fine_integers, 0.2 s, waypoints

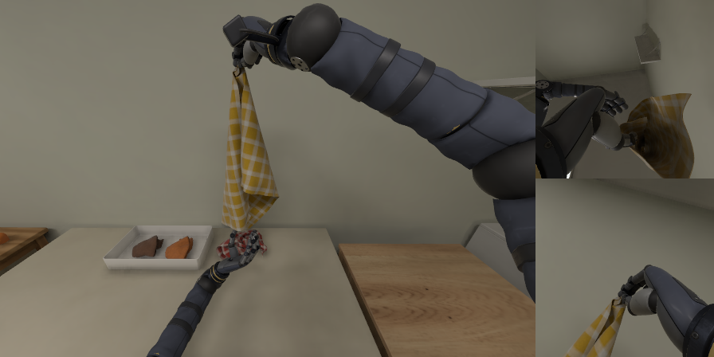R 627 64 1571, 74 45 -50, 43 26 87, 0, tips 13 52 120, 20 56 125, 4 58 126, -13 51 122, -27 53 110. L 602 76 1095, 44 -13 89, 29 96 0, 49, tips 15 -15 124, 21 -79 126, 4 -79 125, -12 -81 122, -27 -82 110. Base. Head 0 25. Camera 142 0 1509, 91 0 -42, 0 -100 0
62690,6399,157094,11610,20526,11914,0,1294,5159,11973,2049,5571,12508,367,5768,12568,-1251,5074,12152,-2748,5329,10962,60249,7633,109529,670,4690,-2844,4903,1512,-1532,12424,2115,-7922,12552,368,-7949,12520,-1203,-8086,12158,-2710,-8232,10968,0,0,0,-12,4379

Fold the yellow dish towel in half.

62673,6401,157108,11596,20529,11910,0,1992,7588,10439,1960,3561,11479,446,4558,11992,-1252,5068,12153,-2754,5323,10962,61067,7233,111312,671,4691,-2842,4685,1512,-1532,12524,2115,-7822,12552,468,-7949,12520,-1206,-7973,12157,-2713,-8129,10966,-7,0,1,-12,4391
